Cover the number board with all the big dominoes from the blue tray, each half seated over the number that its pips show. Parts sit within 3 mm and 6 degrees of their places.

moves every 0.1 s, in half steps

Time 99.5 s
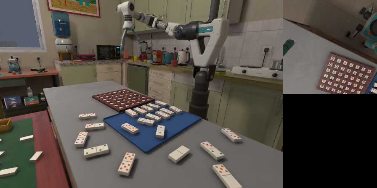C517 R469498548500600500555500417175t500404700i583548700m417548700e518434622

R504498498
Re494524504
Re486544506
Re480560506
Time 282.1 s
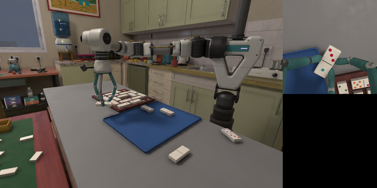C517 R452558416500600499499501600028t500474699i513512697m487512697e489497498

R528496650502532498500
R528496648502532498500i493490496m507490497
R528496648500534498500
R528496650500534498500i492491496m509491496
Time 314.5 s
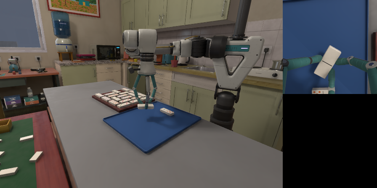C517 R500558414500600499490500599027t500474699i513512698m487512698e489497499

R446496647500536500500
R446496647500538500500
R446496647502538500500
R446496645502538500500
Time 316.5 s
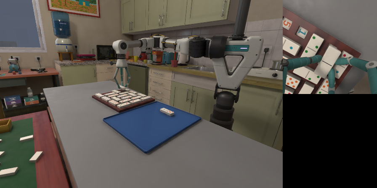C517 R460564513500600500572500569027t500474699i513512698m487512698e530480568

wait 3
Rm508488496
hold
R502496498
Ri491490496m509490496
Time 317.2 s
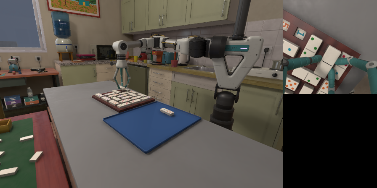C517 R460565514500600501572500569027t500474699i513512697m487512698e530480569

R502496498498500500500
hold
hold
hold
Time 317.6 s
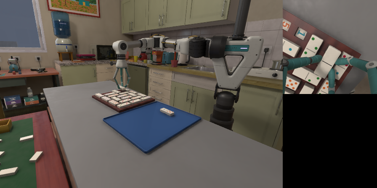C517 R460565513500600500572500569027t500474699i512512697m487512698e530480569

R502510496
R502522494
R502530494
R502528498
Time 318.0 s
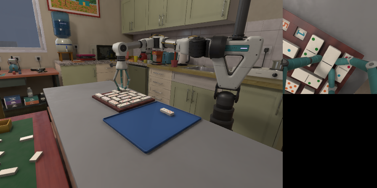C517 R460568513500600500572500569027t500474699i512512697m487512698e530481568

R502520500
R502514500
hold
hold
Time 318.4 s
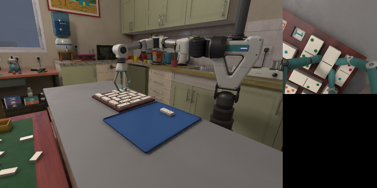C517 R459571513500600500572500569027t500475699i512512697m488512698e529481568

hold
Rt500512497i493492497m507492497
R504496500t500504499i498497499m502497499
Rt500499500i501500500m499500500
Rt500499500i501501500m499501500
R502490500t500498500i502501500m498501500
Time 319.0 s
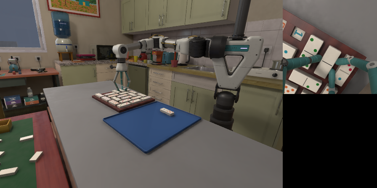C517 R460571513500600500572500569030t500473699i513513698m487513698e529481568

R502482500t500498500i502501500m497501500
R504464496t500495500i507502500m493502500e502504502
R510450490t500494500i510502501m490502501e502502502
R528442468i509501501m491501501e502500502
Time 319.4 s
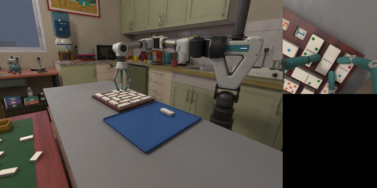C517 R460567512500600500572500569041t500468699i520515698m480515698e530481568

R549444445500502500500t500500501i506500501m494500501e498496498
R571454417t500503501e492498494
R585468401t500503500i502500501e486500490
R595480391e476504482
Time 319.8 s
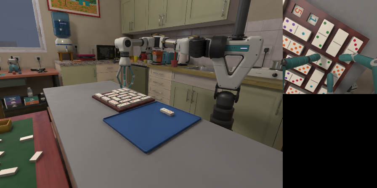C517 R467560504500600500573500568047t500469700i525515699m475515699e530480568

R597488387500502500500e468504476
R599494387e462508472
R599496385e452512463
R599498387e443518453
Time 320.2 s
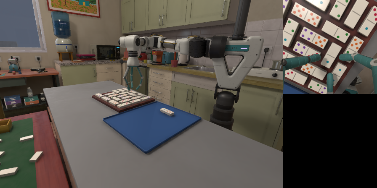C517 R482558487499600500574500568047t500470699i526516700m475515699e524481564

R597498385
R597498387
R599498387500502498500
R599498387
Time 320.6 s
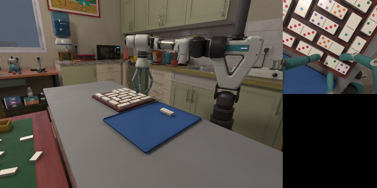C517 R496558469499600500574501568047t500470699i526516700m475515699e513484554

R599498385
R599498385
R599498385
R599504387498502500500
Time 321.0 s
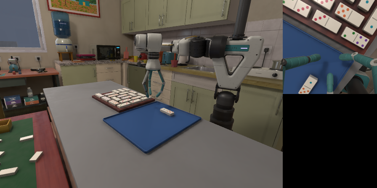C517 R513559449500600501574500567047t500470699i526516700m475515699e500490536

R597510389
R589522401e454536361
R577532415
R555538439
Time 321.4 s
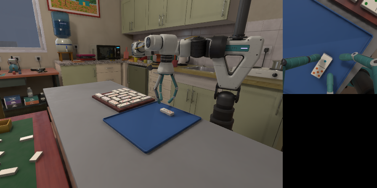C517 R526561434500600500575500566047t500470699i526516700m475515699e491497512

R536540462
R520530482
hold
R506504498500500500500
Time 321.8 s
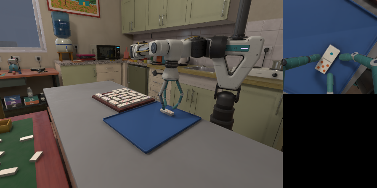C517 R531567428500600500575500566047t500470699i526516700m475515699e490500505

R504500500
hold
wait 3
R502498502
hold
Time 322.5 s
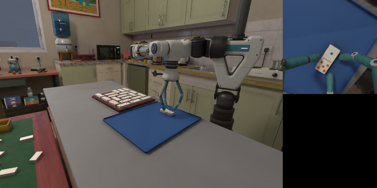C517 R532567428500600500575500566047t500470699i526516700m475515699e490500505

hold
R504498502
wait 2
R504508500500506500500
R504518498500510500500
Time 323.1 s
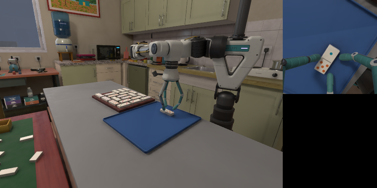C517 R532568428500600500576500565047t500470699i526516700m475515699e490500505

R504524498
R504520498
R504512500
hold
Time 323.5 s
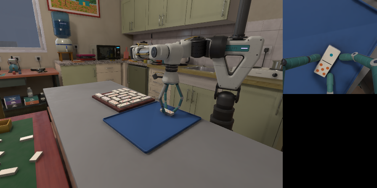C517 R532571427500600500578500563047t500470699i526516700m475515699e490501505

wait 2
R502498500
hold
Rt500502500i498498500m501499500
R502500500t500504500i496497500m503498500
Rt500504500i496497500
Rt500504500i495498500m503498500
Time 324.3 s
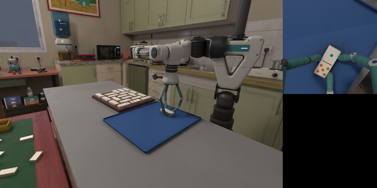C517 R532572427500600500578500563042t500472699i524514700m476514699e490501505

Rt500499500i499500500m503498500
Rt500499500
Rm503497500
Rt500504499i496497498
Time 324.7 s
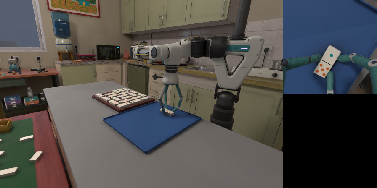C517 R532572427500600500578500563040t500471700i522514700m479513699e490501505

Rt500509498i489493497m508495498
R504494500t500514496i483490494m515492495
R504488500t500515496i485490495m516490494
R504472500500502500500t500516496i489489496m511490495
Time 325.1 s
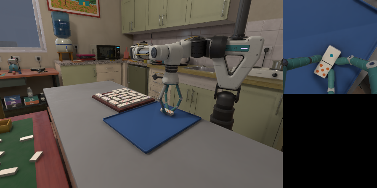C517 R532571427500600500578500563028t500474699i513512697m487512697e490501505

R500456504500504500500t500516496i494489498m506489497
R482442516500514500500t500515497i495489498
R460434530500526500500i495488497m505488497
R433442551500538500500
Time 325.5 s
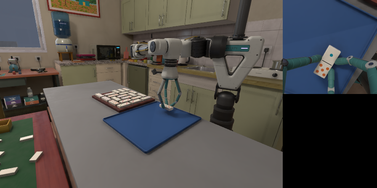C517 R531565428500600500580500560027t500473699i513511698m487511697e490499508

R411454567500544500500t500516496i496488497m504488497
R395470577500548500500
R389482583500550502500i497488498m503488498
R387490585502550502500
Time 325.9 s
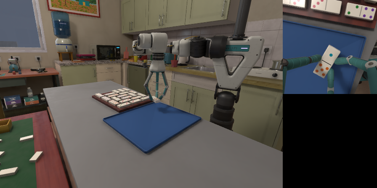C517 R514559440500600500593500537027t500473699i513510698m487510697e495493526

R387494587502550502500
R387496585500550502500i498488497m502488497
R385496585500550502500
R385496587500550502500i499488497m502487497e547480569
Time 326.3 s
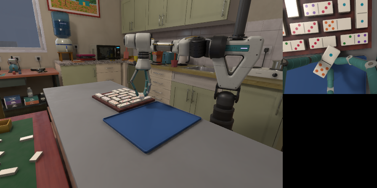C517 R498558451500600500599500514027t500472699i513510698m486510698e503488541

R385496585500550502500
R385498585500550502500t500517495i500488498
R387498585500550502500
R387498585500550502500
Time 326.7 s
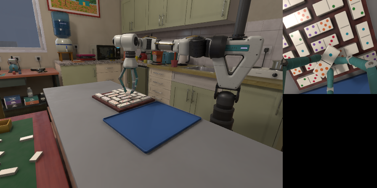C517 R480558464500600500599500486028t500472699i513509697m486509697e509486549

R387496585500550502500
R387496587502550502500
R387496585502550500500e500504500
R387500585500550500500e494510494
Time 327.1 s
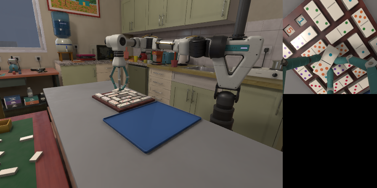C517 R459558479500600500590500457028t500472699i514509697m486509697e511484552

R389506583500550502500
R397512577500546502500
R413520567502540502500
R435526551502532502500
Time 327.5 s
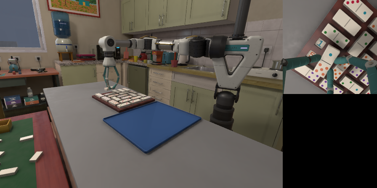C517 R442560491501600500577499436028t500472699i514509697m486509697e510486550

R458530535502524502500
R478522518500516502500
hold
R500502502500504502500t500519495i500489499m501489498
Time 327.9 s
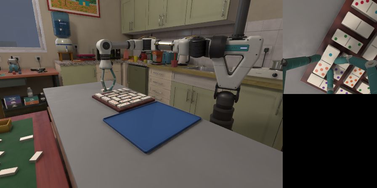C517 R436564495501600500569500428028t500472699i514509697m486509697e508486549

hold
hold
Rt500517496i489492495m510493496
hold
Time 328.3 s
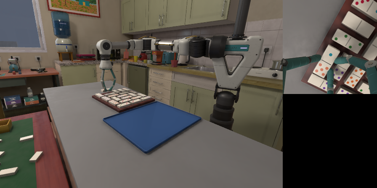C517 R436565496500600501569500427027t500472699i513509698m487510697e509486549

hold
hold
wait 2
R502506498500498500500i493489497m507490497
R502518498500496500500
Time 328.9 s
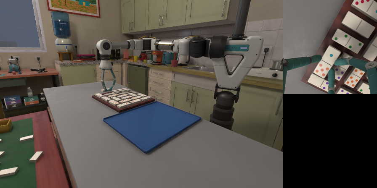C517 R436565496500600500569500427026t500473699i511511697m489511697e509486549

R502526498
R502526500
R502520500
R502514500
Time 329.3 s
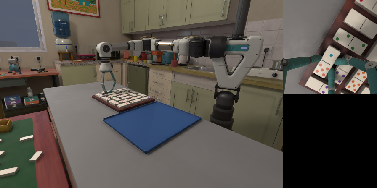C517 R436569495500600501570500428026t500473699i511511697m489511697e508486548

hold
hold
hold
Rt500512497i495491497m505492497
R504496500t500504499i498497499m502497499
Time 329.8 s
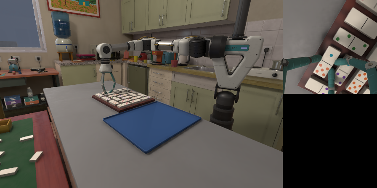C517 R436570495500600501570500428026t500473699i511511697m488511697e508486548

Rt500499500i501500500m499500500
R504494502t500499500i501501500m499501500
R502488502t500499500i502501500m498501500
R502480502t500498500i502501500m498501500
R502462500t500495500i507503501m493503501
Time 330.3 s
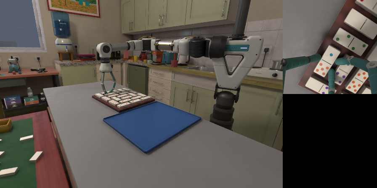C517 R436569495500600501570500428032t500470699i514513698m486513697e508486548

R504446500i510503501m490503501
R512424500t500499500i510502502m490502502
R520406498t500502500i507501501m493501501
R536396496t500503500i504500501
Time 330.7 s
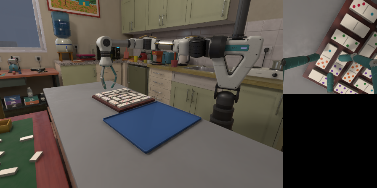C517 R437558495500600500570500428047t500468699i524515699m475515699e509485549

R552396495e516494518
R564408495e520500524
R570424495e520500524
R562444493m499500500e518496520
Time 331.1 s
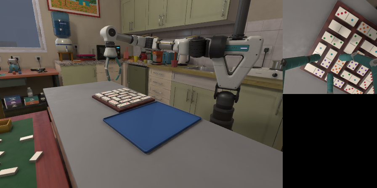C517 R445545494500600500570501428047t500469699i526515700m475515699e512484553

R552462495
R534478496
hold
hold
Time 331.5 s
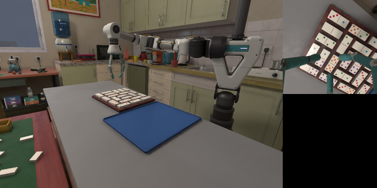C517 R451541494500600501570500428048t500469699i526515700m474515699e514483555

hold
hold
hold
hold
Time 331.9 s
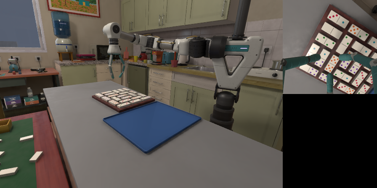C517 R451541494500600501570500428048t500469699i526515700m474515699e514483555

hold
hold
hold
hold
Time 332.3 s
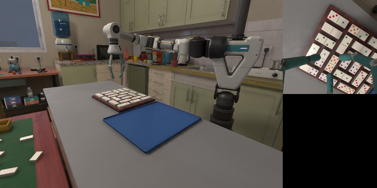C517 R451541494500600501570500428048t500469699i526515700m474515699e514483555

done
